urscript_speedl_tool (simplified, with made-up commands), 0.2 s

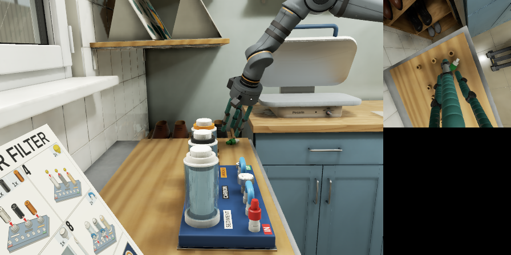R 140 289 1135, -25 88 40, 95 14 28, 44. Base. Camera 1207, -1 24 97, 100 3 0

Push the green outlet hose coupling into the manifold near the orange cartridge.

speedl(in_tool([0.004, 0.003, 0.044, -0.05, -0.04, 0.03]), a=5)
rq_move(167)
set_base([0.000, 0.000, 0.00])
